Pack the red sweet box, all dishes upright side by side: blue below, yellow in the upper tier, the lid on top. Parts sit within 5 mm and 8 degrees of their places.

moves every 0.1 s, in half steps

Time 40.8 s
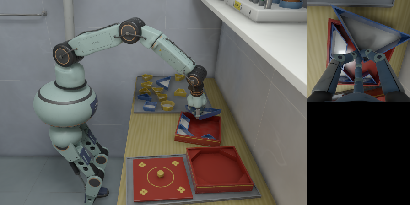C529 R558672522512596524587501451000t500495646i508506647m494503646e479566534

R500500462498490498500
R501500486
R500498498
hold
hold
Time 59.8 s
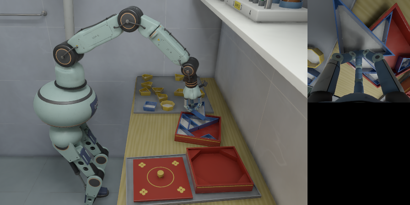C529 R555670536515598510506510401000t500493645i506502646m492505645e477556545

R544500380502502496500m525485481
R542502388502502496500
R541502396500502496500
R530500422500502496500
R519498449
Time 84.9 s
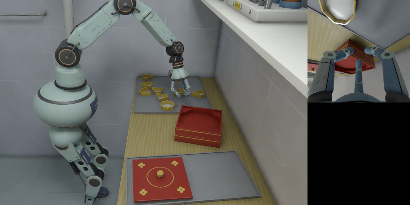C529 R544661564521594473598481511030t500478647i520512647m480512647e468542570

R500502624512496503500t500503500i496498500m504498500
R500502622514498501500t500507498i494497497m507496497
R500502622514498501500t500501500i499500500m501500500
R500502624512496503500t500506498i493496497m507496497
R500502624512496503500t500498501i501501501m498501501
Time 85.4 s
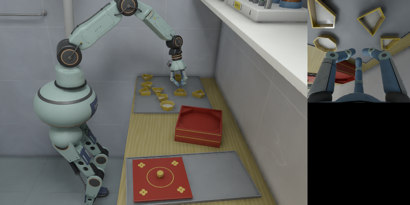C529 R544662598519597484598483512019t500483646i515509645m485509646e468547584

R500502622514496501500
R500502622514496501500
R500502624514496503500i502501501
R500502622512498503500
R502504620512498501500
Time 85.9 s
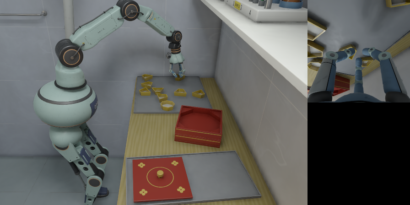C529 R544662632517598495598484512022t500481647i516510646m484509646e469556597

R502512612512496501500
R499522602510496501500
R500534586
R501542568504500500500
R500542548
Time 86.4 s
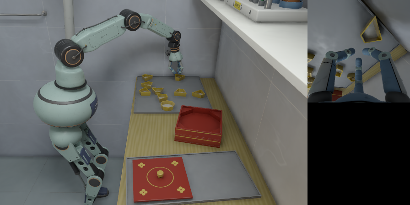C529 R544670658516599502598484513022t500481647i516510646m484509646e470572610

R500532532
R501518516
hold
hold
hold
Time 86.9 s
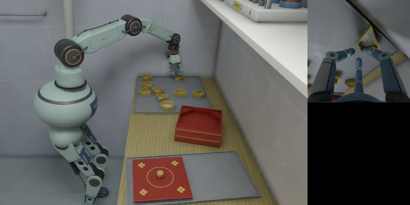C529 R544674662516599503598484513022t500481647i516510646m484509646e470578612

R502514500
R504526500
R504532500
R504528500
R502524500
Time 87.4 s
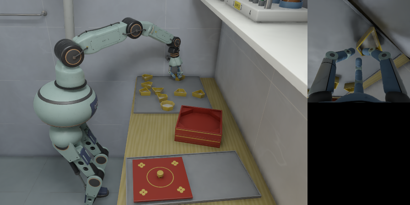C529 R545680662516599502598484513022t500481647i516510646m484509646e471583613

R500518500
R500512500
hold
hold
hold
Rt500505500i496498500m504498500
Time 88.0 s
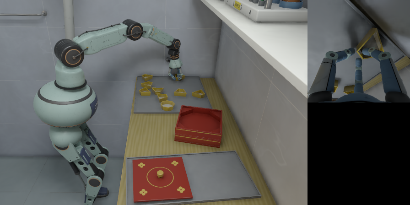C529 R545683662516599503598484513022t500481647i516510646m484509646e472585613

hold
Rt500505500i496497500
Rt500505500i496497500m504498500
Rt500505500i496497500m504498500
Rt500505500i496497500m504498500
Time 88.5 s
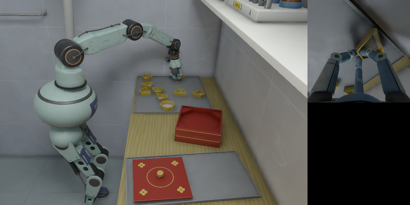C529 R545683662516599503598484513009t500489647i511506647m489507646e472585613

Rt500505500i495497500m504497500
Rt500500499i500500499m504497500
Rt500499499i500500499m505497500
Rm505497500
Rt500510496i487493494m510495494
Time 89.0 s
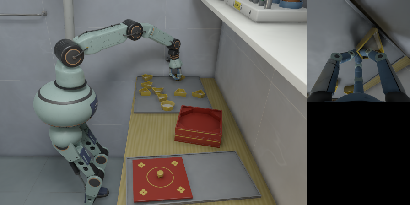C529 R545683662516599503598484513005t500490646i511506647m493503647e472585613

Rt500518490i477487485m520490484
Rt500524485i470483476m527486475
Rt500522486i472483477m526486477
R500486500
R500464500
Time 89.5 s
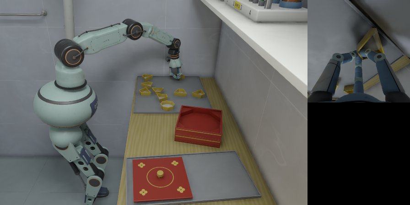C529 R545681662516599503598484513000t500494645i508505646m495503646e471584613

R500440498
R500422494500502500500
R503420474500506500500
R509428445500514500500
R516450415500524500500
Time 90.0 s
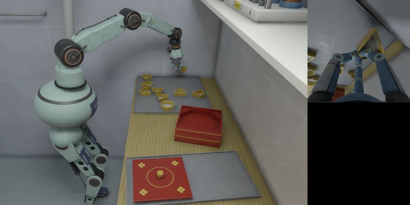C529 R547662654517599502598483505000t500494645i508505646m495503646e470569608

R520474391500530500500
R522494377500532500500
R522500375500534500500
R522500377500534500500
R522500377500534498500
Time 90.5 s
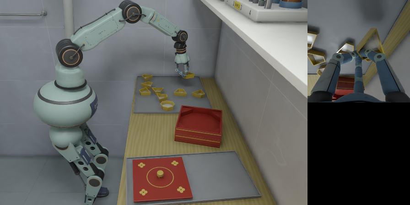C529 R552660621517599497595483474000t500494645i508505646m495503646e472557592

R522502373500534498500
R522502375500534500500
R524500375500534500500
R524500375500532500500
R522500375498534500500
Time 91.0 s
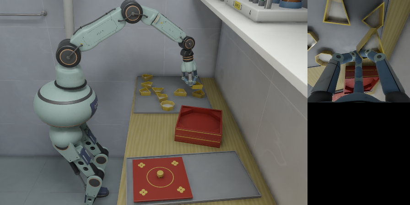C529 R558661586515599493582483446000t500494645i508505646m495503646e475553577

R522502377498534498500
R522502377500534498500
R522500373500534500500
R522500373500534500500
R522500377500532498500
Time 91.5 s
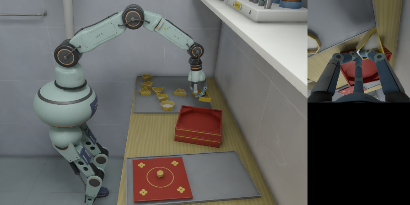C529 R564661552512599488561483422000t500494645i508505646m495503646e479557561

R522502375500534498500
R524500375498534498500
R522500379498532500500
R520500385500532500500
R517502405500526498500
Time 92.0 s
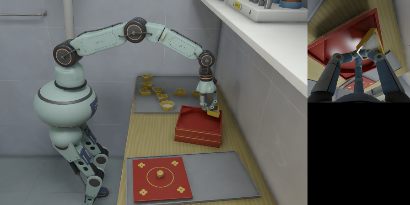C529 R570661519509599485534483408000t500494645i508505646m495503646e483569546

R512502431500518498500
R506500464498510498500
hold
hold
hold
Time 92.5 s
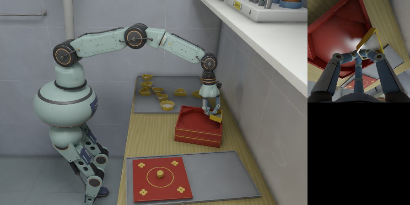C529 R571661512509598484528482406000t500494645i508505646m495503646e484574541

R502500500
hold
R500500500
R498504500
R494516500500498496500
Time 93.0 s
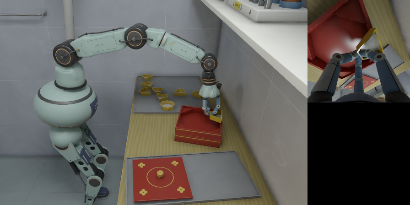C529 R571662512509598484528482406000t500494645i508505646m495503646e484574541

R494526502
R496526502
R500528500
R500528500
R500528500
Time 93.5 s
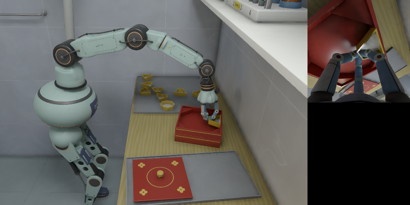C529 R570670512510598484529481406000t500494645i508505646m495503646e484575541

R500526500
R500518500
R500508500
hold
hold
Rt500516490i478487484m520489484
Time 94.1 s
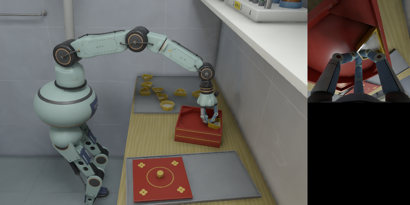C529 R570673512510598484529481406000t500494645i508505646m495503646e485578541

R500500500t500506497i492495495m507496495
Rt500499500i501500500m499500500
Rt500497500i503501500m498501500
Rt500495500i504502500m496502500
Rt500493500i505503499m494504500
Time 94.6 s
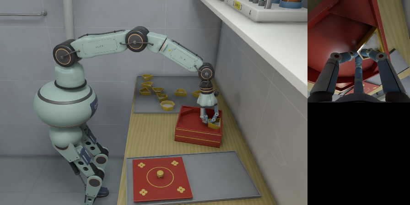C529 R570673512510598484529481406007t500489645i512507647m491504646e485578541

Rt500494501m494504501
Rt500496501i502501500
R500496500t500498501
R500478500
R498456504t500499500m499501500
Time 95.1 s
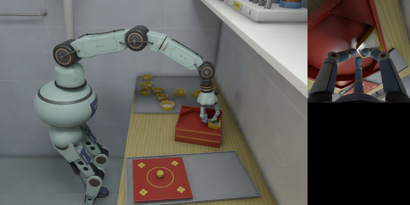C529 R570670512510598484529481406017t500484647i515509646m486508647e485577541

R487440519500496500500
R472438541502492500500
R453458568504486502500
R438484589504482504500
R433500600504482504500
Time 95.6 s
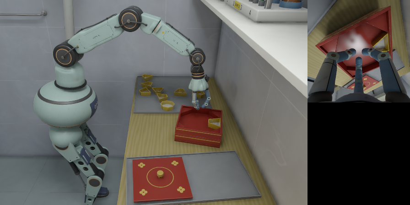C529 R561660526511598487538483409018t500484646i515509646m486508647e478556548

R431504602504482502500
R431504602506480504500
R431504602506480504500
R431506602504480504500
R433506600504480504500
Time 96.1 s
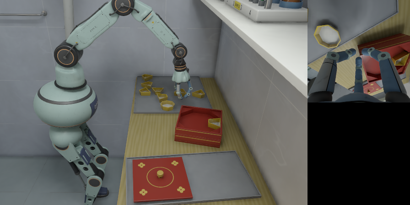C529 R540661557512599493556488418018t500484646i515509646m486508647e468541560

R433504602506480504500
R433504600506482504500
R431504600506482504500
R431504602506480504500
R433504602504480504500
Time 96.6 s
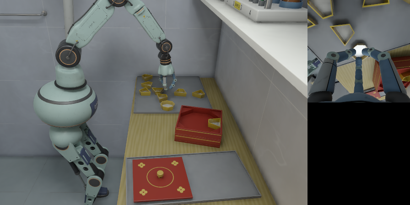C529 R521662585510600499570492429018t500484646i515509646m486508647e460534571

R435506599504480504500
R439514593504484504500
R444524583504486502500
R454536570504490502500
R463544556
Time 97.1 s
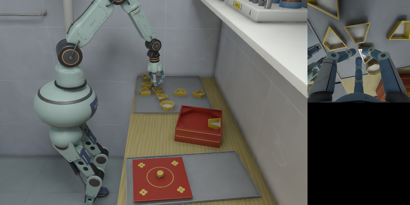C529 R506668607508600503579495439018t500484646i515509646m486508647e456533582

R474542541
R481532527
R491518512
hold
R500500500
hold
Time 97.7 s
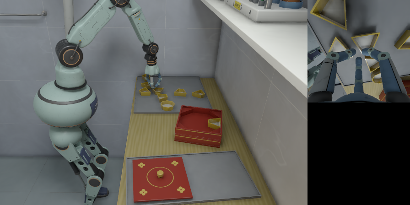C529 R503674612508600503579496439018t500484646i515509646m486508647e458537587

R500502500t500497500i502501500m498501500
R500514502500498500500
R502524502t500498500
R502528502500498500500
R500526500
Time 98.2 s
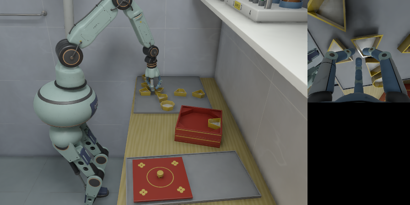C529 R503679613507600503580496440022t500481646i517510646m484509647e460540589

R500522500
R500518500
R500512500
hold
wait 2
Rt500505500i496498500m505497500
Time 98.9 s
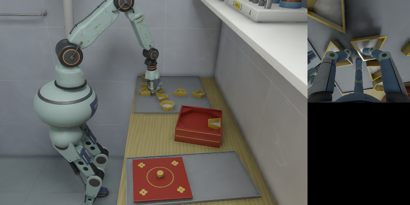C529 R503682613508600503580496440022t500481646i517510646m484509647e462542590

hold
Rt500505500i496498500m505497499
Rt500505500i496497500m505497499
Rt500505500i496497500m505497500
Rt500505500i496497500
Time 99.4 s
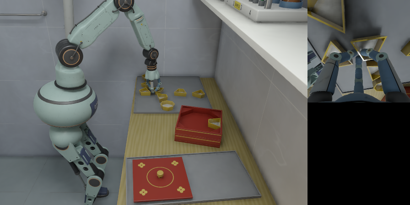C529 R503682613508600503580496440008t500489647i511507647m491505647e462542590

Rt500505500i495497500m504498500
Rt500503500i499500500m505497500
Rt500508496i489494493m511494493
Rt500515490i478488484m521488484
Rt500522485i471483476m527485476
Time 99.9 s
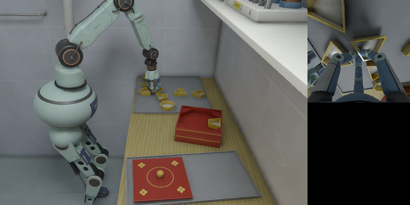C529 R503682613508600503580496440000t500493646i509505646m494503646e462542590

Rt500520486i473484478
R500488500t500521486i473484478m527485477
R500466500
R502442498
R504426494
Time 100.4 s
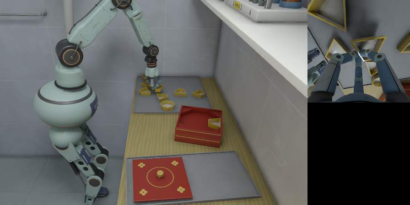C529 R503675613508600503580496440000t500494645i509505646m495502646e459538588

R515422479500506500500
R532428456500516500500
R553448433500524500500
R570476416500530500500
R575496406500532498500
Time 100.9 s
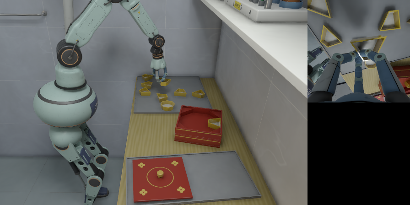C529 R514660599508600502569496427000t500494645i509505646m495502646e455531577

R577502402500532498500
R577500402498534498500
R579502400498534498500
R579502402498534498500
R579502402500534498500
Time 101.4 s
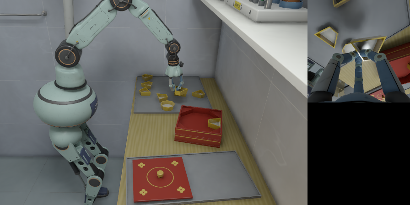C529 R535660572509600499542495410000t500494645i509505646m495502646e465538566

R577500404500534498500
R577500402498534498500
R577500402498534498500
R579502402500534496500
R575502406500532496500
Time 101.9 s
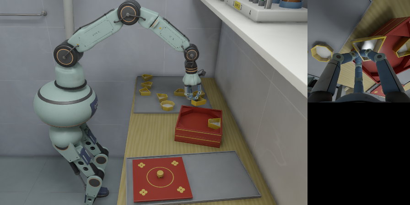C529 R556661545510599496512495401000t500494645i509505646m495502646e476553554

R571500408498532498500
R560500425498526498500
R541500450498518498500
R523500473500510498500
R509500490
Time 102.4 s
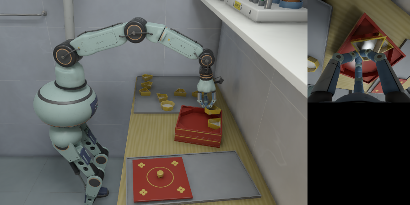C529 R570661528509599494491495401000t500494645i509505646m495502646e483569546

hold
R500498500498500498500
hold
R500500502
R500508502
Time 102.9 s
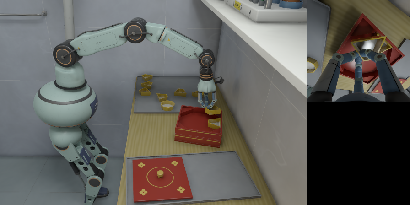C529 R570661527510599493490494401000t500494645i509505646m495502646e483569546

R498518500500498498500
R496526498
R498528500
R500530500
R500528500
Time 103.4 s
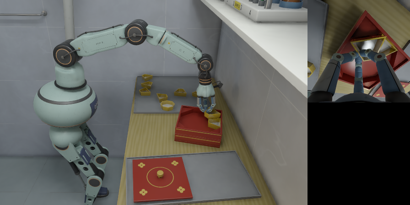C529 R570668527511599493491494401000t500494645i509505646m495502646e484571546

R500526500
R500526500
R500518500
R500508500
hold
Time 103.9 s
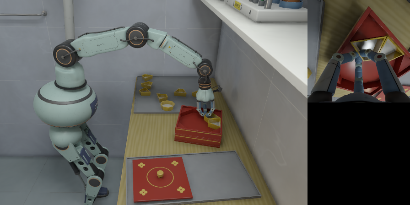C529 R570673527511599493491494401000t500494645i509505646m495502646e485574546

hold
Rt500511494i485491491m514492490
Rt500499500i499500500m501500500
Rt500498500i502501500m498501500
Rt500496500i503502500m497502500
Rt500494500i505503500m493504500
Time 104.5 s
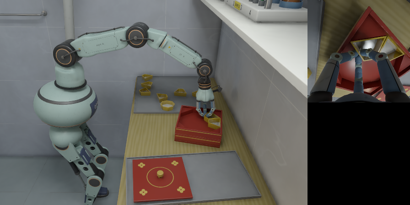C529 R570673527511599493491494401006t500490646i512507646m492504646e485574546

Rt500494500i506503499m493505500
Rt500495501i503502500
hold
R500488500i499500501
R500464500t500499500i499499500
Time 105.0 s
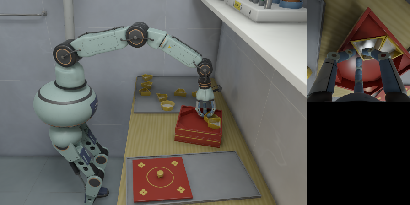C529 R570671527511599493491494401018t500484647i515509647m486508646e485574546

R489444511
R467436530500498502500
R445450551502496504500
R426478572504496504500
R412498583506496504500
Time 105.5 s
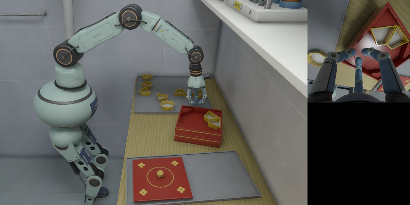C529 R556660540510599495494496400018t500483646i515508646m486508646e477555551

R408504587506496506500
R406504587506496506500
R406506589506494506500
R406506589506494506500
R408506587506496506500
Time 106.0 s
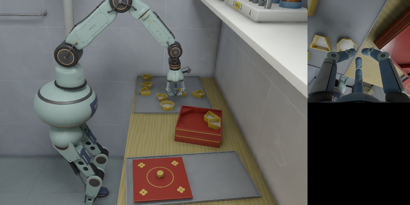C529 R531661564506600501498501400018t500483646i515508646m486508646e465538561

R408506585506496506500
R406506587506494506500
R408506587506494506500
R410506587506496506500
R412510585506496506500
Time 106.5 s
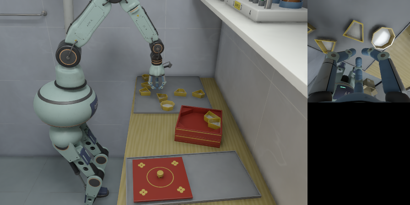C529 R506662588502600506503506400018t500483646i515508646m486508646e455529571

R418518578506496506500
R429530568504496504500
R441540555
R456544542
R469540530502500502500
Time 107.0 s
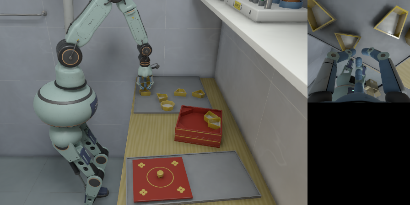C529 R489672603500600508505508400018t500483646i515508646m486508646e454530580

R483526519
R492512508
hold
hold
hold
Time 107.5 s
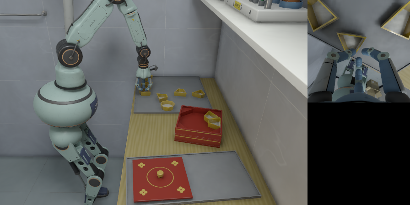C529 R487674605499600509505509400018t500483646i515508646m486508646e455532582

R502512500t500498500i502501500m498501500
R502524502
R502526502t500498500
R502524502
R500522500
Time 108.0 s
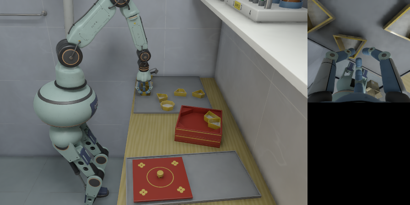C529 R488680605499600509505509400022t500481647i517509646m484509646e459536584

R500518500
R500510500
hold
hold
Rt500505500i496498500m504498500
hold
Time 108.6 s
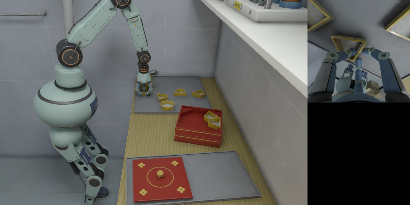C529 R488682605499600509505509400018t500483647i515509647m485509646e460538585

Rt500505500i496498500
Rt500505500i496498500m504498500
Rt500505500i496498500m504498500
Rt500505500i496498500m504498500
Rt500499500i495497500m504497500
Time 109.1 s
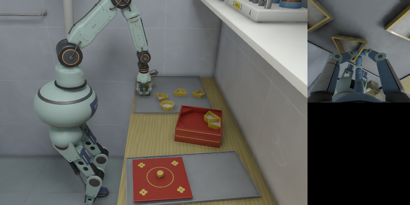C529 R488682605499600509505509400007t500490647i510506647m490506647e460538585

Ri500499500m504497500
Rm505497499
Rm505497499
Rt500510495i488493493m510494493
Rt500519490i477487485m519488485
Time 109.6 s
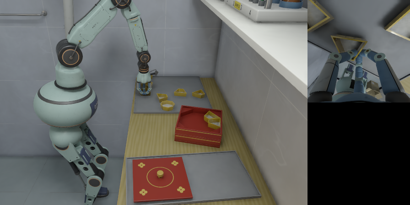C529 R488682605499600509505509400001t500489646i507504646m495504646e460538585

R500496500t500524485i471484477m525485477
R500476500
R500450498t500522486
R502428494m524485479
R509416486500506500500
